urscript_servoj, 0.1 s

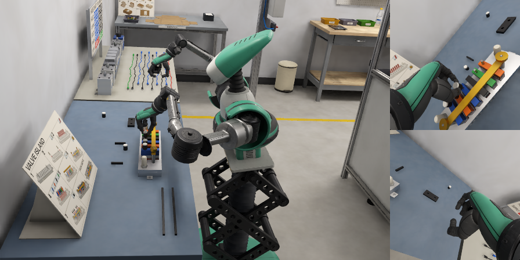R joints 116 106 -73 123 94 -85 19, 380 -419 224, 0 2 -100, 100 0 0, 16, tips 17 25 106, 17 68 108, 7 44 74, -10 40 66, -21 39 59. L joints 101 41 -79 126 64 -83 66, 439 15 126, 1 -2 -100, -94 34 -1, 4, tips 14 -33 124, 17 -59 126, 7 -45 62, -10 -43 56, -22 -41 51. Torso joints 216. Base. Camera 421 1564 897, -11 -89 -44, -99 9 7
servoj([2.0242, 1.8421, -1.2688, 2.1471, 1.6377, -1.4828, 0.3274]) # right
rq_move(213) # right
set_thumb([0.017, 0.025, 0.106]) # right
set_index([0.017, 0.068, 0.108]) # right
set_middle([0.007, 0.044, 0.074]) # right
set_ring([-0.010, 0.040, 0.066]) # right
set_little([-0.021, 0.039, 0.059]) # right
servoj([1.7556, 0.7084, -1.3773, 2.2074, 1.1152, -1.4430, 1.1570]) # left
rq_move(243) # left
set_thumb([0.014, -0.033, 0.124]) # left
set_index([0.017, -0.059, 0.126]) # left
set_middle([0.007, -0.045, 0.062]) # left
set_ring([-0.010, -0.043, 0.056]) # left
set_little([-0.022, -0.041, 0.051]) # left
set_torso([0.216])
set_base([0.000, 0.000, 0.0000])

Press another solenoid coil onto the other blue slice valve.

set_middle([0.007, 0.044, 0.073]) # right
servoj([1.7487, 0.7087, -1.3829, 2.2098, 1.1043, -1.4391, 1.1603]) # left
rq_move(255) # left
set_thumb([0.018, -0.060, 0.113]) # left
set_index([0.021, -0.031, 0.112]) # left
set_ring([-0.010, -0.044, 0.055]) # left
set_little([-0.021, -0.041, 0.051]) # left
set_base([0.000, 0.000, -0.0001])
